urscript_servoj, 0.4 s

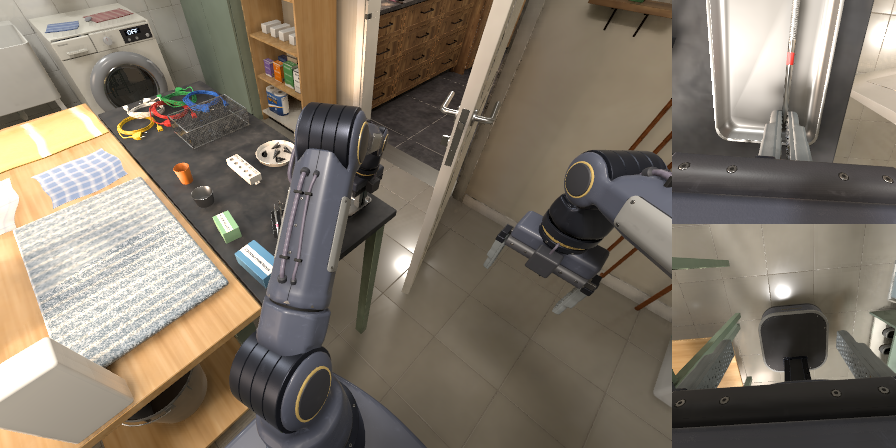R joints -37 37 2 78 -17 78 44, 444 35 1057, 0 0 -100, 0 -100 0, 110. L joints 14 44 -22 70 -8 57 -114, 527 480 877, 0 8 -100, 100 1 0, 5. Torso joints 503. Camera 28 58 1514, 46 48 -75, 72 -69 0
servoj([-0.6429, 0.6506, 0.0352, 1.3699, -0.3001, 1.3561, 0.7727]) # right
rq_move(0) # right
servoj([0.2459, 0.7660, -0.3753, 1.2150, -0.1451, 0.9864, -1.9931]) # left
rq_move(244) # left
set_torso([0.503])

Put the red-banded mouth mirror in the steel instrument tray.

servoj([0.2454, 0.7664, -0.3756, 1.2152, -0.1464, 0.9851, -1.9925]) # left
rq_move(215) # left
